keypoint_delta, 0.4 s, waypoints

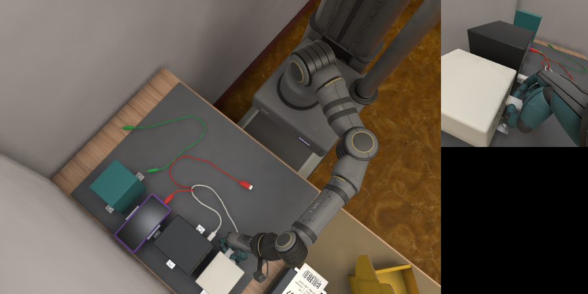R 36 1116 39, -31 87 -39, -72 5 69, 5, tips 13 26 90, 15 50 92, 6 38 53. Base. Camera 1158, 1 96 30, 100 -1 0

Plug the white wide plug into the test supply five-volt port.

R500499499504500497498501503t500499500i500502500m500500500 B500500500
